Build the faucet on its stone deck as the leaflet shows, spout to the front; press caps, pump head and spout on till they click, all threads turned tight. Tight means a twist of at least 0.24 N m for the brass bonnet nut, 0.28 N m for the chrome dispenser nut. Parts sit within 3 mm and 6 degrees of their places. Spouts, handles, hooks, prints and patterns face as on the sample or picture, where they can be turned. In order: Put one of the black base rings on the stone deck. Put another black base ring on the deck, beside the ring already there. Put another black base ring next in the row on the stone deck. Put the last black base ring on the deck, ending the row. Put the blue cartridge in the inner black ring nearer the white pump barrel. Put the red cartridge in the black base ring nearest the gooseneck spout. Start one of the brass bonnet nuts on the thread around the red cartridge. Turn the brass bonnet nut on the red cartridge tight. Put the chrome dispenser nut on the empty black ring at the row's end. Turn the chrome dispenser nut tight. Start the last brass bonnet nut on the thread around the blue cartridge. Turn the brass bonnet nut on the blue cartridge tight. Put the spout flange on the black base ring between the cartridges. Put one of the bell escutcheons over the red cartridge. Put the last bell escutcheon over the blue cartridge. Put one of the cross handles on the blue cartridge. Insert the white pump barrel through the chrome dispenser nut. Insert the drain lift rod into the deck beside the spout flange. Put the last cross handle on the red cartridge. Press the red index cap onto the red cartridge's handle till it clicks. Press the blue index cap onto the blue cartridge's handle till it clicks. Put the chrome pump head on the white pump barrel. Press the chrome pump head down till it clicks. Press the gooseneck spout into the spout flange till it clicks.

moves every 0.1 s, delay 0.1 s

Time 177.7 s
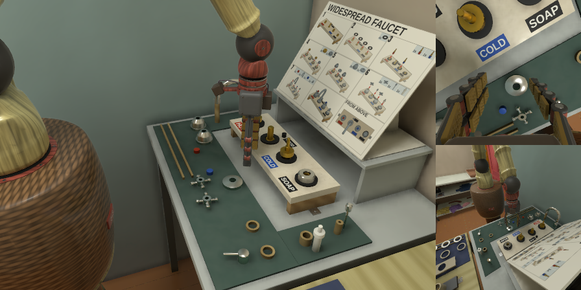C533 R518623431500600500489500401068e457471410

R488511495501481500500
R486513495500481500500
R485515495500481500500
R485516495501483500500
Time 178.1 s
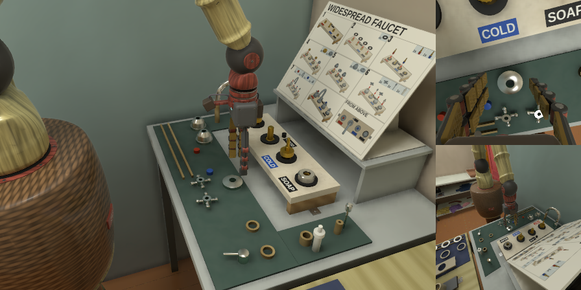C533 R513629430500600500518500402068e457473410

R489516496501488500500
R493515496500494500500
R497509498500498500500
hold
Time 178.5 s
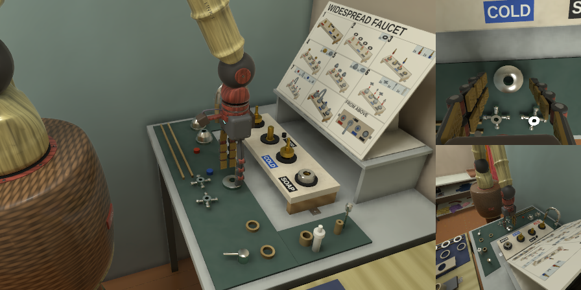C533 R509637429500600501533501406068e460477411

hold
hold
hold
R499504499
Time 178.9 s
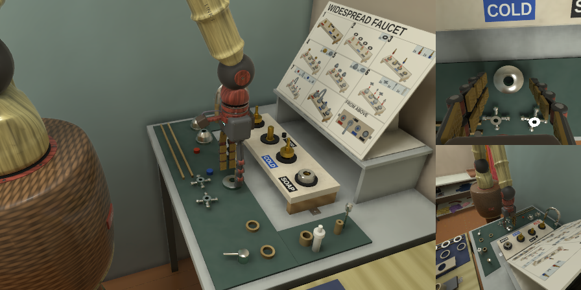C533 R509637429500600501533501406068e460477411

R499510499
R499511499
R500508499500500500481
R499504499
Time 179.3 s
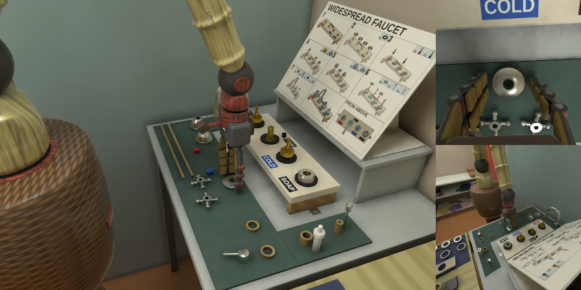C533 R509641429499600501533501406068e462479411

R499501499
hold
hold
hold
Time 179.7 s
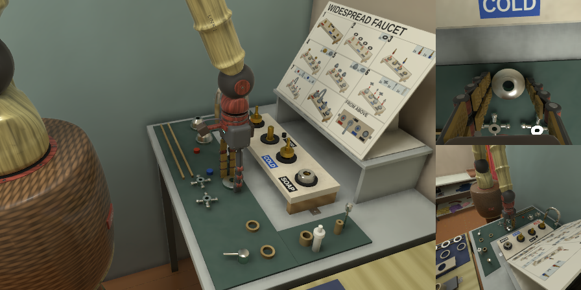C533 R509642428499600501533501406053e463480412

hold
hold
R499498499501500499495
hold
R499498499500500500500
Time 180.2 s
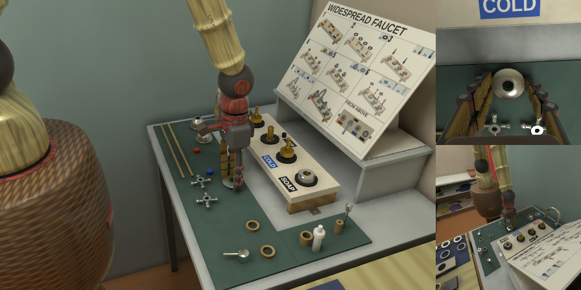C533 R509642428500600501533501406053e463480411

hold
hold
R500490500
R502480502
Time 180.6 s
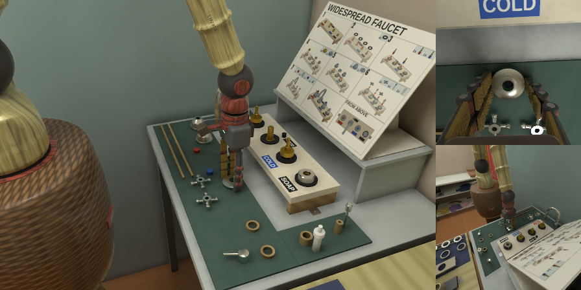C533 R509642429500600501533501406053e462480411

R509470510
R515465519
R521464527
R524467530
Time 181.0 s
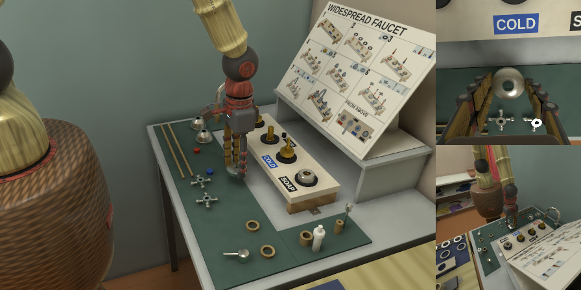C533 R513631433500600501533501406053e459475412

R526469531
R527470533
R527473534500500499500
R527478534
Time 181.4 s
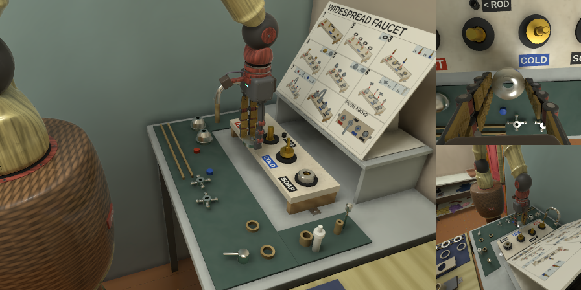C533 R526617449500600500533500406053e459473418

R526487532
R523496528
R515504518
R506508508
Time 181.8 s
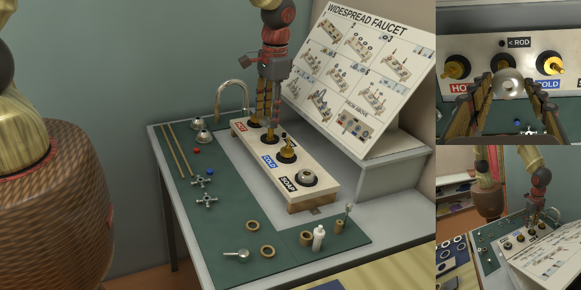C533 R537613462500600500533500406053e464479424

R501505501
hold
hold
hold
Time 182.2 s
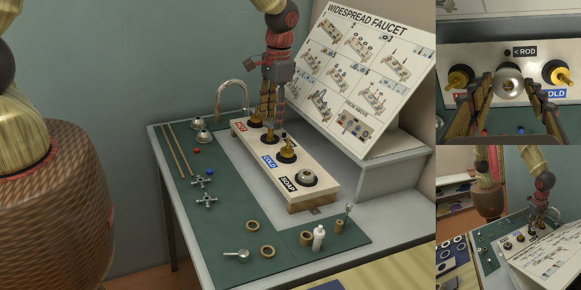C533 R538616463500600500533500406053e465480425

R498502499
R498505499
R498506499
R498505499
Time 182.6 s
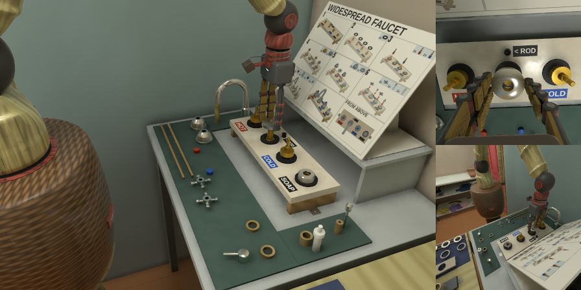C533 R538617463500600500533500406053e465481425

R498508499
R499510499
R499512499
R499511499
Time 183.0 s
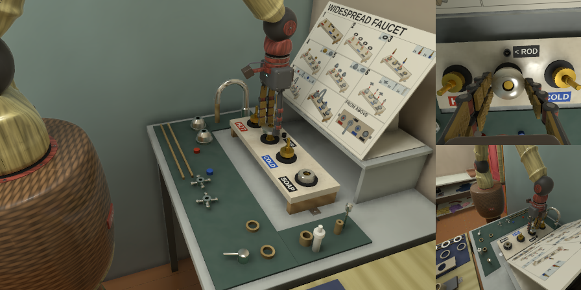C533 R537621463500600500533500406053e467483426

R499510499
R499508499
R499505499
R499502499
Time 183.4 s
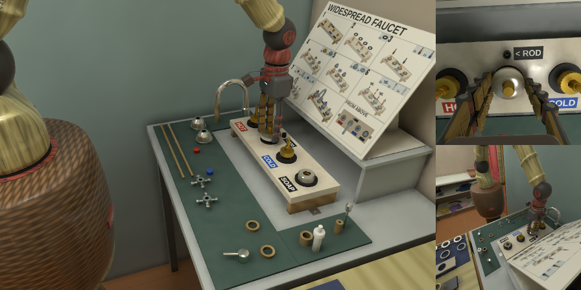C533 R538627463500600500533500406053e468486427

R499500499
hold
hold
R499499499500500500511
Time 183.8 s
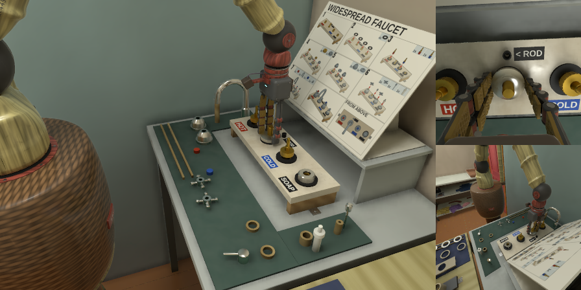C533 R538628463500600501533501406053e469487427

hold
hold
hold
hold
R499498499
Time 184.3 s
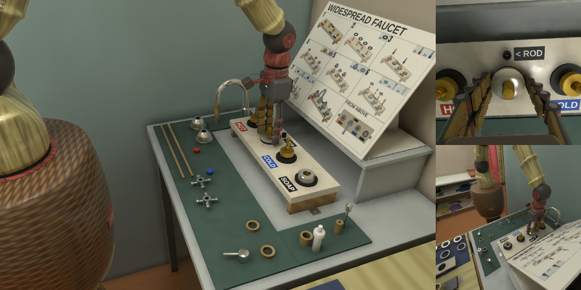C533 R537628463500600501533500406061e469487427

hold
hold
R499498499
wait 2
R499489499
R499479499
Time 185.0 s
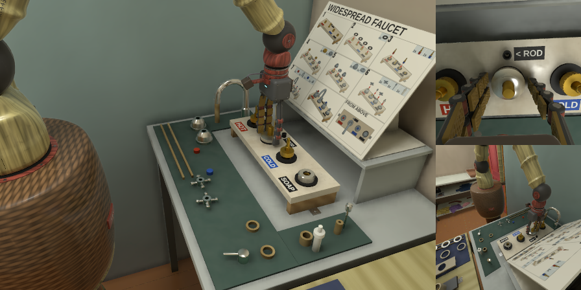C533 R537628463500600500533500406064e468486427

R498468500
R495464502500500500505
R487465509
R476473516
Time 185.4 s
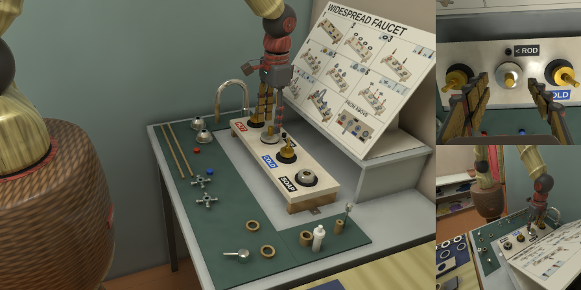C533 R536615464501600501533500406064e462478425

R466482523
R460490527
R458498529
R459502529
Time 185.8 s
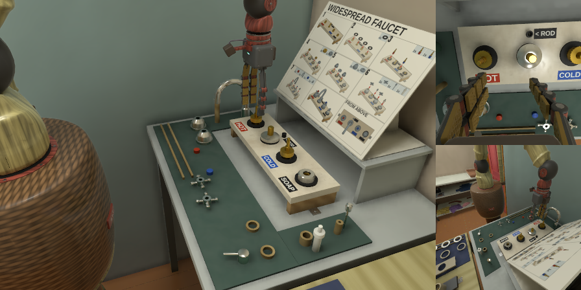C533 R521609475501600500533500406069e453472430

R459504529
R459503529500500500500
R459507528
R460513527
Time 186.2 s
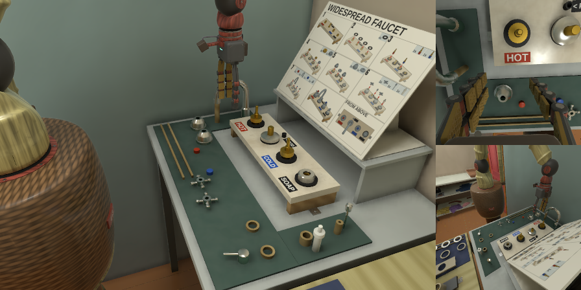C533 R506611487501600500533499406069e446471435

R462520525
R466526523
R470529520
R474528517
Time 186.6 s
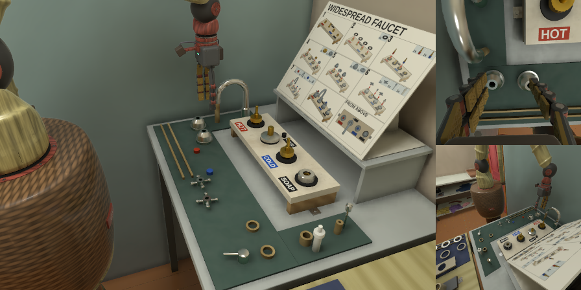C533 R488621500501600499533499406069e441476446

R483523511
R492516504
R497508500
hold
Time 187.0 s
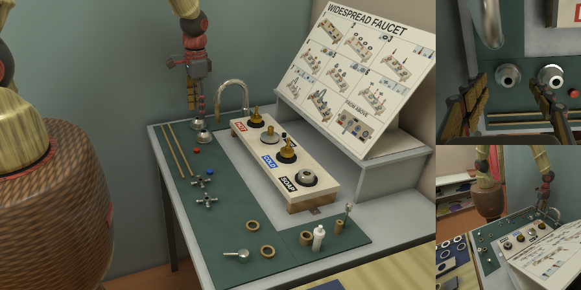C533 R482631505501600500533499406069e441481450

hold
hold
hold
R499505499
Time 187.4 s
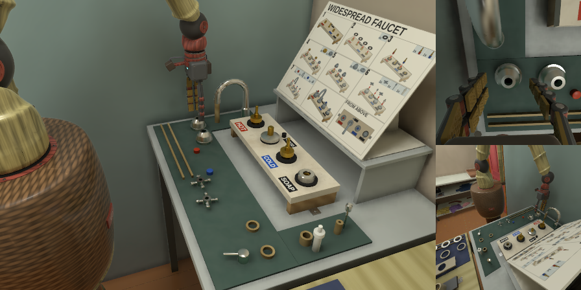C533 R482631505501600500533500406069e441481450

R499512499
R499518499
R500520499
R499516499
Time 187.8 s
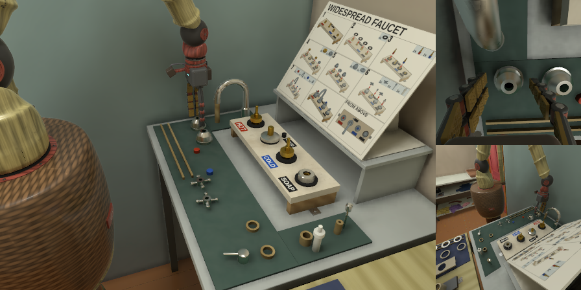C533 R482637505501600500533500406069e443485452

R499510499500500500481
R499504499
hold
hold
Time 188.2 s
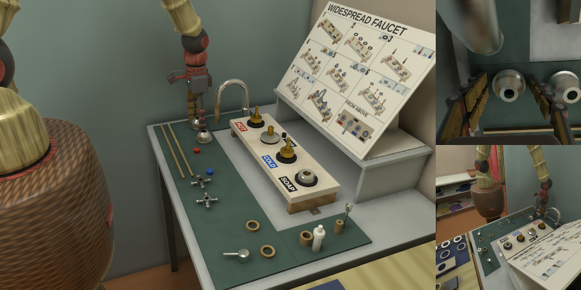C533 R482642505500600500533500406069e444488454

hold
R499499499
hold
hold
hold
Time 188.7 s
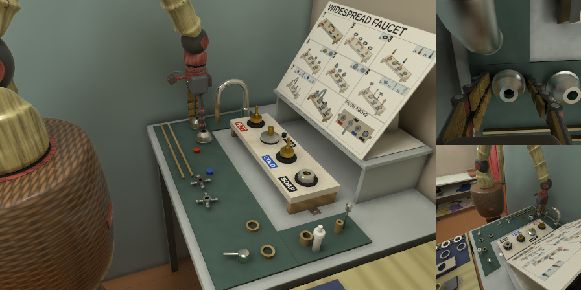C533 R482642505500600500533500406054e444489454

hold
R500489499
R501479498500500500495
R505465497
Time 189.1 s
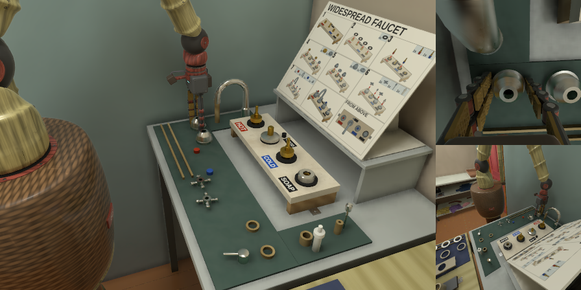C533 R483640505500600500533500406053e443486453

R509456496
R513450495
R515449494
R517450493
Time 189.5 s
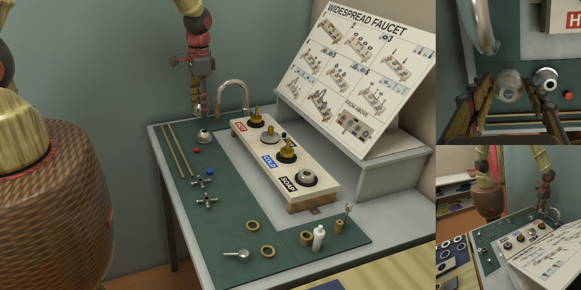C533 R487622503500600500533500406053e441475445

R519454493
R524465491
R531478488
R539491485
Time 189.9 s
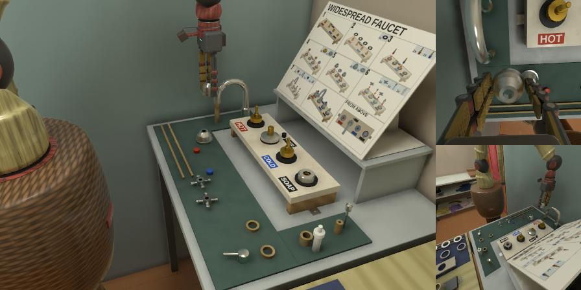C533 R496606499500600500533500406053e442470439

R544499483
R546502482501500499500
R546502482
R541501483
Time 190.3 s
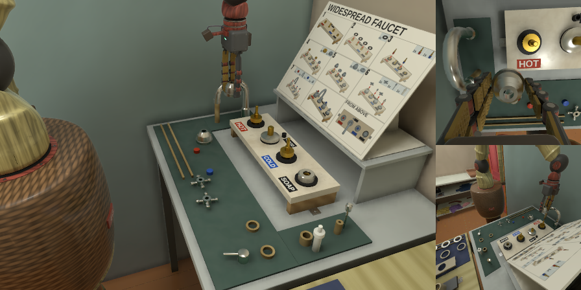C533 R514606493500600500533500406053e450473437

R534503485
R521506491
R510508495
R502505498
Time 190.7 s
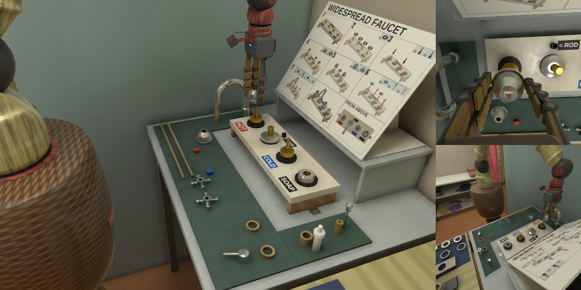C533 R529609487500600501533500406053e458479435

hold
hold
hold
R500501500
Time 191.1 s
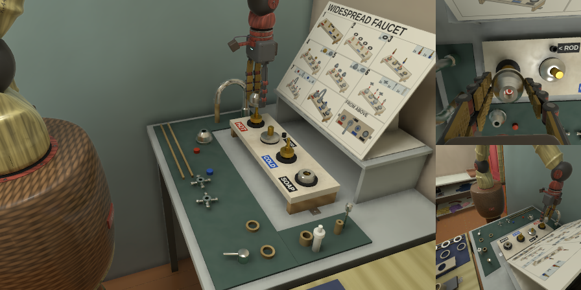C533 R529611487501600500533500406053e459480436

R500505500
R499507499
R499507499
R498509499
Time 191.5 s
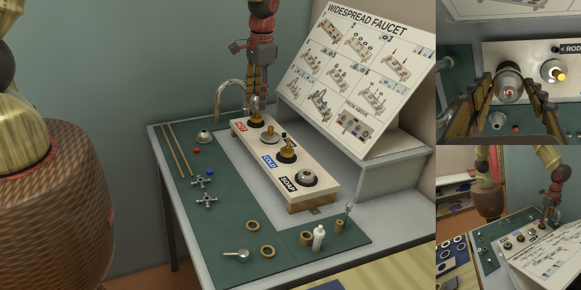C533 R530613487501600500533500406053e460481436

R498511499
R499512498
R499512499
R499512499
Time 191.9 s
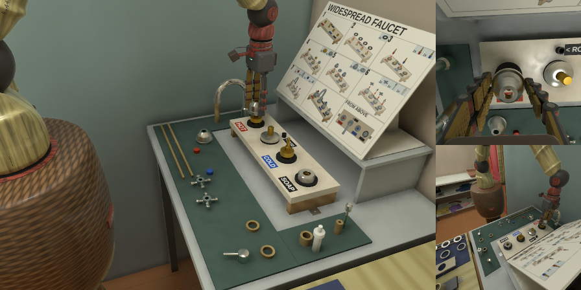C533 R530620487501600500533500406053e462485438

R499512499
R499511499
R499509499
R499506499
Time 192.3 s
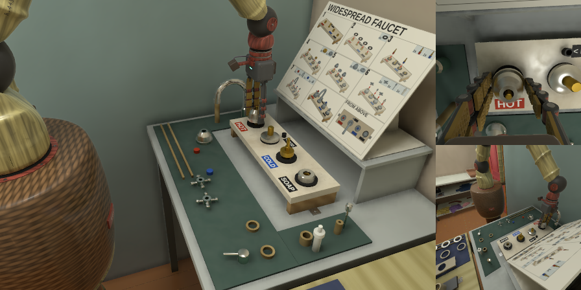C533 R530626487501600500533500406053e464488439

R499503499
R499500499
hold
hold
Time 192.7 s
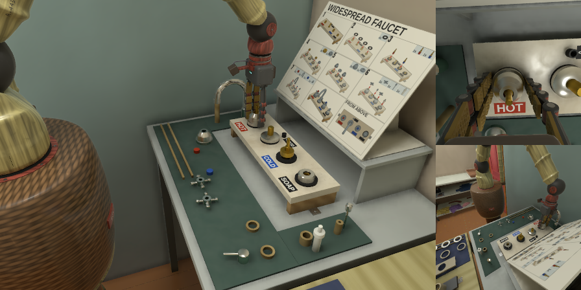C533 R530628487501600500533500406053e464489439

R499499499500500500511
hold
hold
hold
hold
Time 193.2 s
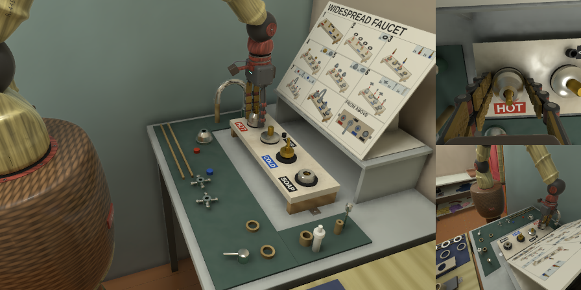C533 R530628487501600500533500406061e465490440

hold
hold
hold
R499488499
R499478499
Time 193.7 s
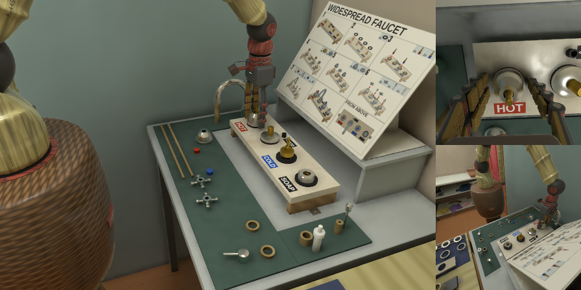C533 R529628487501600500533500406064e465490440

R499465499
R498460498500500500504
R495461498
R488471498
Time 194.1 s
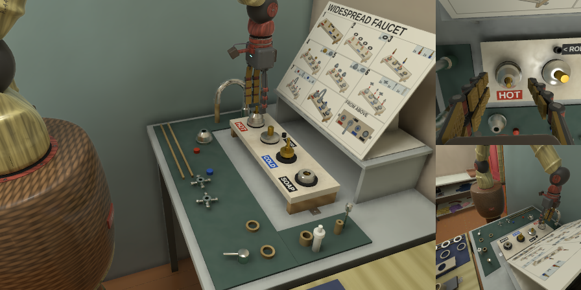C533 R529614487501600501533500406064e461482437

R475486497
R463501495
R456515494
R454522495
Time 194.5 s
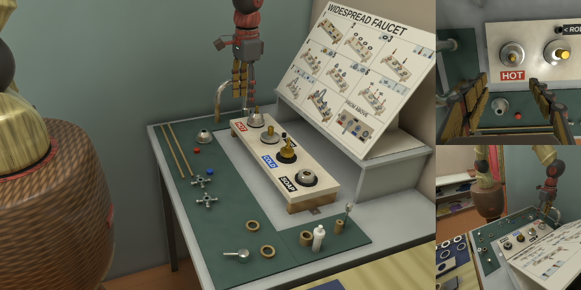C533 R515612486501600500533500406068e451474435

R453526494
R454525494
R457524494
R461523494500500501500
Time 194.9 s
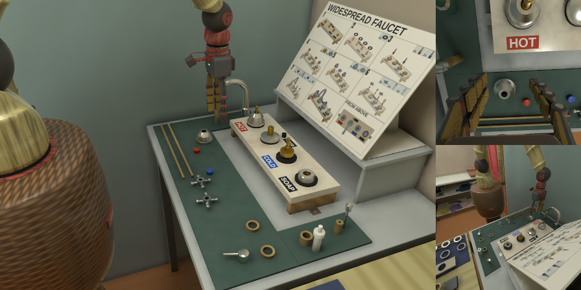C533 R497622484501600500533500406068e446474436

R474520496
R487516497
R496508499
R498502499
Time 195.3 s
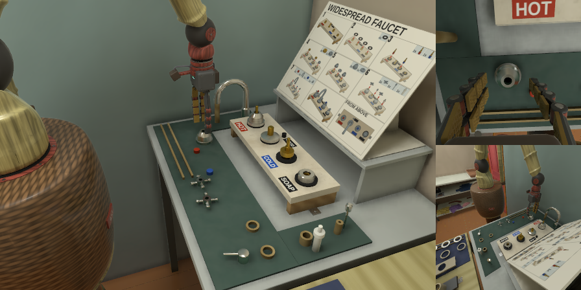C533 R488631483501600500533500406068e445476439

R499498499
hold
hold
hold
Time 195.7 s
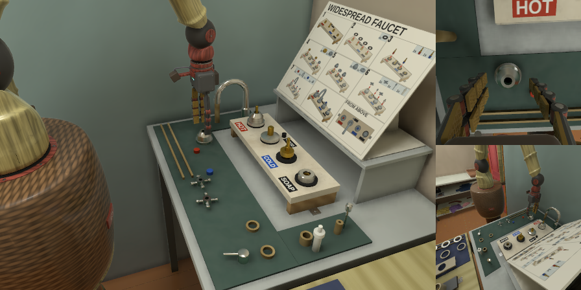C533 R488631483500600500533500406068e445476439

R500505500
R500512500
R499518499
R498520499
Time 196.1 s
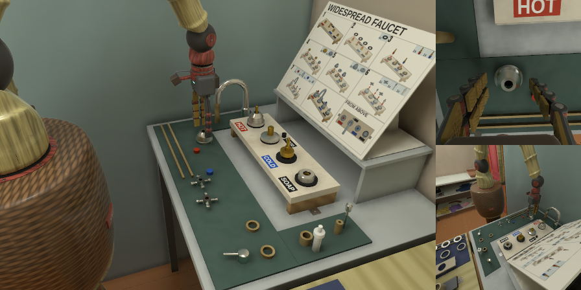C533 R488636483500600500533500406068e447480441

R499516499
R499510499500500499481
R499504499
R499501499
